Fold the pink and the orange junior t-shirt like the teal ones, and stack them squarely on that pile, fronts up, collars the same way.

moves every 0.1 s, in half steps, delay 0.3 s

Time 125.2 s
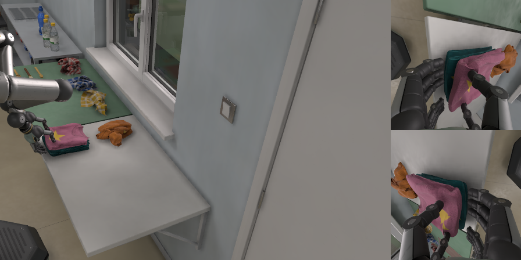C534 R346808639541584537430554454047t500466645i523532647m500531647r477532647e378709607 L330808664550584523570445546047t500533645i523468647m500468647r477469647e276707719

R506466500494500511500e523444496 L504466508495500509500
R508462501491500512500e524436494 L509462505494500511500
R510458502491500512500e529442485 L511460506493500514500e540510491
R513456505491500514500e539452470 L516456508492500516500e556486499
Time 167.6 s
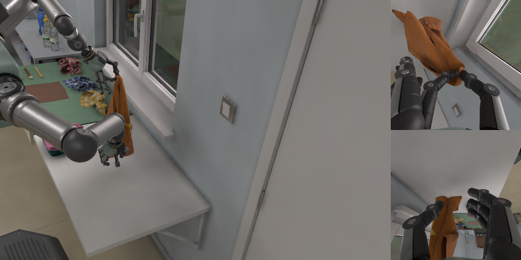C534 R440769578492588546407510465047t500466645i523532647m500531647r477532647e430679476 L430703638563574524542442570001t500516644i523413641m500497646r477422645e340627675

R511490523514498507500
R507492515511498506500
R503496510
R499498504
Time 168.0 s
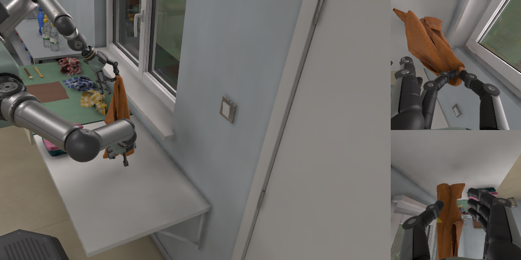C534 R445766586481578560407506463047t500466645i523532647m500531647r477532647e432680478 L430703638563574524542442570001t500516644i523413641m500497646r477422645e340627675

hold
hold
hold
hold
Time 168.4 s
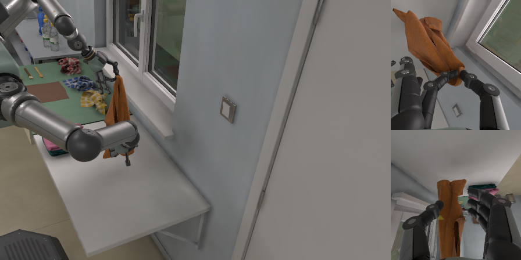C534 R446765589478574563407505462047t500466645i523532647m500531647r477532647e433680479 L430703638563574524542442570001t500516644i523413641m500497646r477422645e340627675

Rm500501500
Rt500494502i500510502m500507502r500509502
Rt500482504i500530501m500520503r500530502
Rt500466502i500554493m500533502r500549496
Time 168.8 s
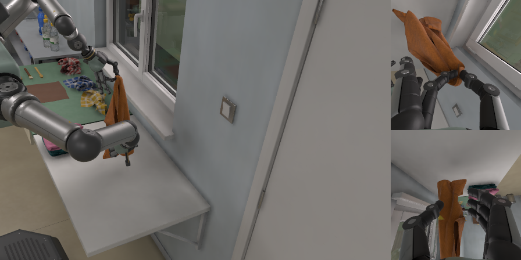C534 R446765589478574563407505463047t500466645i523532647m500531647r477532647e432680479 L430703638563574524542442570001t500516644i523413641m500497646r477422645e340627675

Rt500466500i500561481m500532499r500558483
Rt500471497i500543482m500525497r500544481
Rt500484496i500518489m500514497r500522488
Rt500492497i500508493r500511492
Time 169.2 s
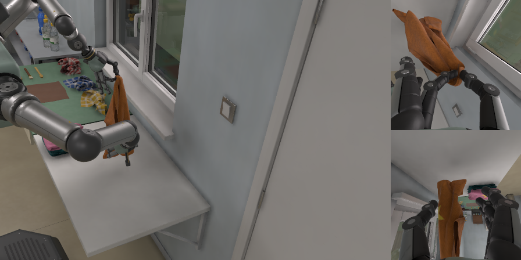C534 R446765589478574563407505463090t500447649i523569647m500555650r477567648e432680479 L430703638563574524542442570001t500516644i523413641m500497646r477422645e340627675

Rr500505496
Rt500499499m500499500
R497496503502500501500t500504500m500495500
R496494505t500507500m500492500
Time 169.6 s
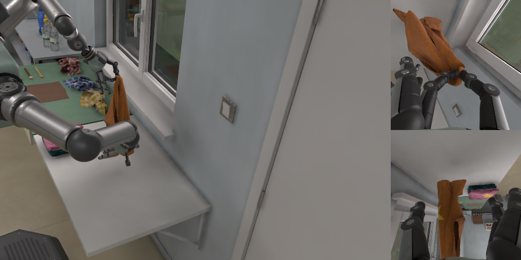C534 R446765588478574563407505463126t500426646i523600631m500574647r477600632e432680479 L430703638563574524542442570001t500516644i523413641m500497646r477422645e340627675

R495490507503498503500t500510500m500490500
R495488509505496504500t500510499m500490499
R496486511507496505500t500509499m500490499
R495484513507494505500t500507499m500490499
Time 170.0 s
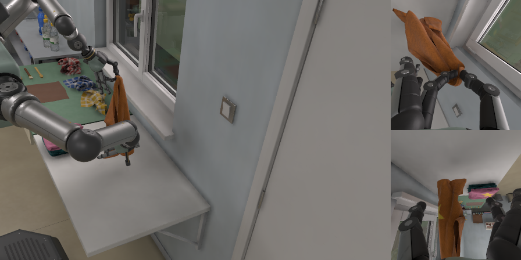C534 R446765589478574564407505462119t500431646i523602629m500567647r477602629e432680479 L430703638563574524542442570001t500516644i523413641m500497646r477422645e340627675

R494484515507494505500t500506500m500490500
R494484517507494505500t500506500m500489500
R494484515509494505500t500507500m500488500e510494512
R496484516509494505500t500508500m500488500
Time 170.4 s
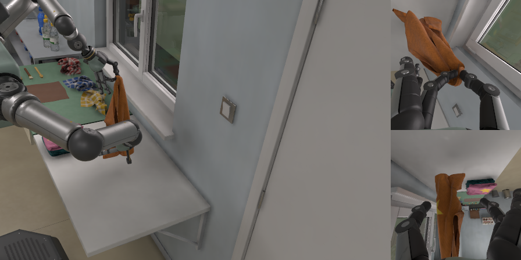C534 R446762591473570566409503460099t500440645i523602629m500556646r477603629e433680480 L430703638563574524542442570001t500516644i523413641m500497646r477422645e340627675

R496482516509496505500t500509500m500488500
R494484515507496505500t500509500m500488500
R494484515507494505500t500509500m500488500
R494484515509494505500t500509500m500489500
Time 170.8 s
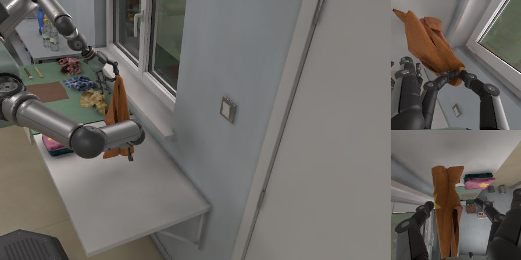C534 R445759595467564569411502455077t500447645i523602629m500542646r477603629e435679482 L430703638563574524542442570001t500516644i523413641m500497646r477422645e340627675

R494484515509494505500t500509500m500495500
R494484515509494505500t500509500m500496500
R494482515507494505500t500510500
R494484515507494505500t500511500
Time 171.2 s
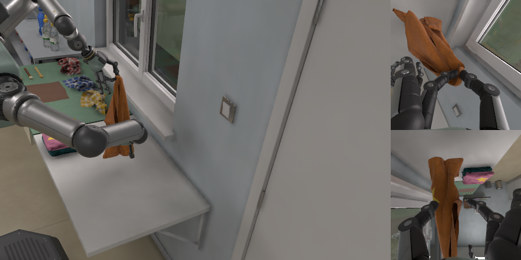C534 R444755598462559571412501452054t500456645i523602629m500529647r477603629e436680484 L430703638563574524542442570001t500516644i523413641m500497646r477422645e340627674

R494484515509494505500t500502499m500496499
R494484515509496505500t500510497i500497503m500483495r500497502
R494484515507496505500t500502500i500500501m500500501r500500499
R494484517507494505500t500504500m500504501r500501499
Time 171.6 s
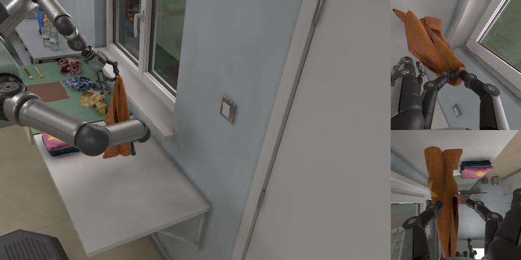C534 R444752602456553572415500448042t500467645i523602629m500526646r477603629e437680487 L430703638563574524542442570001t500516644i523413641m500497646r477422645e340627674

R494484517509494505500t500502501i500501499
R494484515509494505500
R495486513507496505500i500502498
R494488511505496504500i500503497
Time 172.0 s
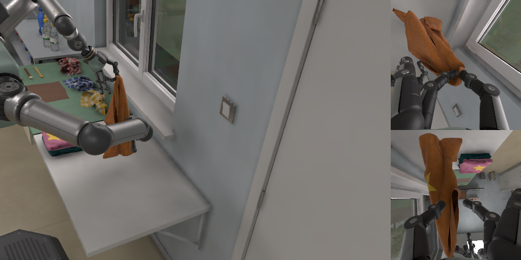C534 R443749605451547573417500445035t500471644i523602630m500523646r477602629e438681489 L430703638563574524542442570001t500516644i523413641m500497646r477422645e340627674

R495490507503498503500
R498492506504498501500
R497494503
hold
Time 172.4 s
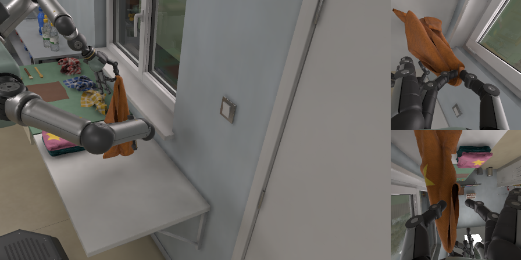C534 R443746608447542574419500442036t500472645i523600631m500526646r477603629e440682492 L430703638563574524542442570001t500516644i523413641m500497646r477422645e340627674

hold
hold
hold
R494500504
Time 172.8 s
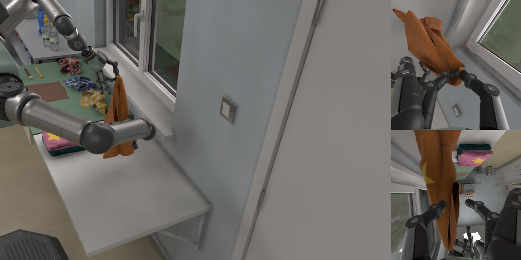C534 R443746608446540574419500441036t500472645i523600631m500526646r477603629e440682492 L430703638563574524542442570001t500516644i523413641m500497646r477422645e340627674

R493502508
R490504511
R486506514
R482508519
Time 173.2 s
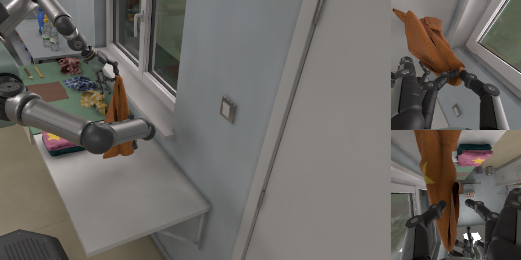C534 R442746609446541574419500441036t500472645i523600631m500526646r477603629e440682492 L430703638563574524542442570001t500516644i523413641m500497646r477422645e340627674

R482510521
R481510523
R481508523
R481510523
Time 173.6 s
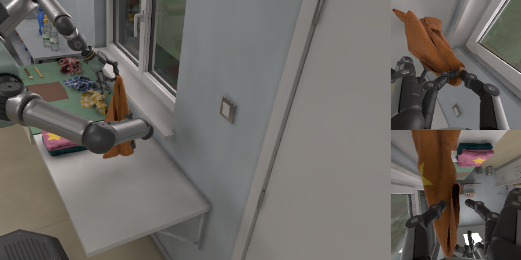C534 R440748612446541574419500441036t500472645i523600631m500526646r477603629e441683494 L430703638563574524542442570001t500516644i523413641m500497646r477422645e340627674

R482510521
R482508519
R486506516
R489504513
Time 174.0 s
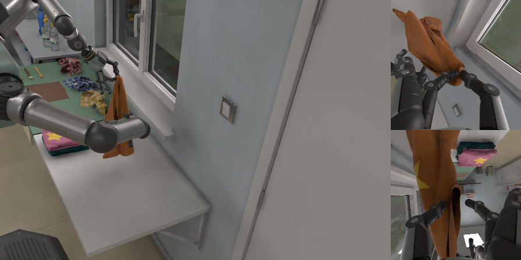C534 R437750616446541574419500441036t500472645i523600631m500526646r477603629e442685498 L430703638563574524542442570001t500516644i523413641m500497646r477422645e340627674

R490502509
R494500504
hold
hold
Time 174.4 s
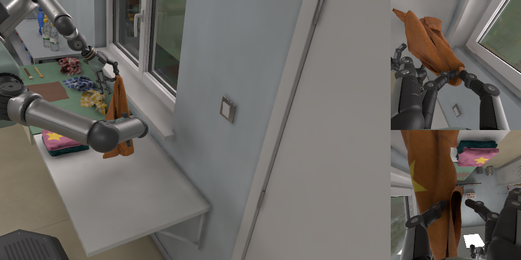C534 R434752620446541574419500441036t500472645i523600631m500526646r477603629e443687500 L430703638563574524542442570001t500516644i523413641m500497646r477422645e340627674

hold
hold
hold
Rt500502500i500502498m500498500
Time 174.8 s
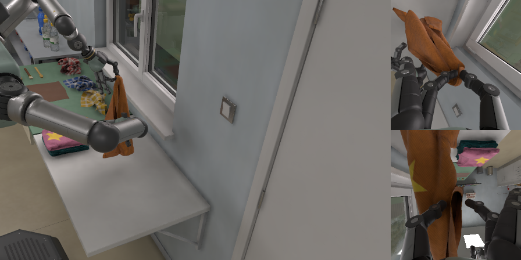C534 R434752620446541574419500441036t500472645i523600631m500526646r477603629e443687501 L430703638563574524542442570001t500516644i523413641m500497646r477422645e340627674

Rt500505500m500495500
hold
Rt500505500m500495500
Rt500504500m500495500
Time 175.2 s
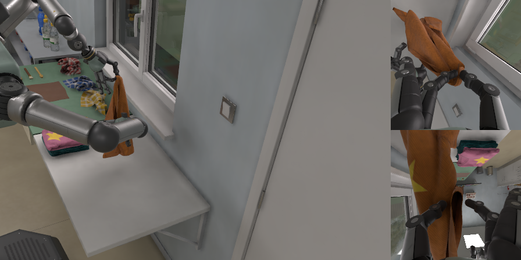C534 R434752620446541574419500441035t500473645i523600631m500526646r477603629e443687501 L430703638563574524542442570001t500516644i523413641m500497646r477422645e340627674

Rt500504500m500495500
Rt500504500m500495500
Rt500504500m500495500
Rt500504500m500495500
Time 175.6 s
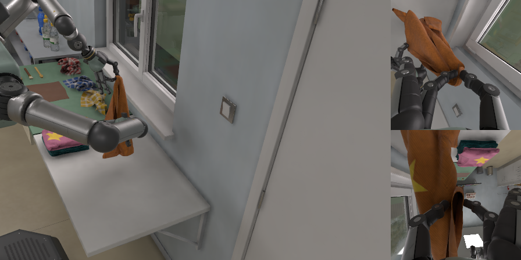C534 R434752620446541574419500441024t500478645i523600632m500520646r477603629e443687501 L430703638563574524542442570001t500516644i523413641m500497646r477422645e340627674

Rt500504500m500495500
Rt500504500m500495500
Rt500504500m500495500
Rt500504500m500495500
